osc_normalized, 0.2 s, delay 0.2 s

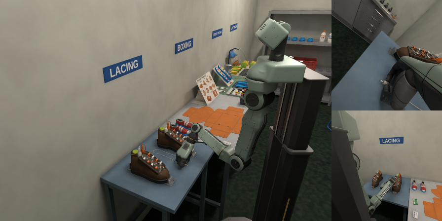R 422 -195 -1, 9 -8 -99, 64 77 0, 0, tips 22 41 129, 24 69 130, 8 52 89, -13 48 79. Base. Camera 508 1066 1002, 2 -90 -43, -100 -2 -1

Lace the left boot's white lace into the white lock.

[-0.002, 0.005, 0.055, 0.000, 0.000, 0.000, 1.00, 0.000, 0.000, 0.000, 0.000, 0.000, 0.000, 0.000, 0.002, -0.022, 0.000, 0.000, -0.012, 0.000, 0.000, 0.000]
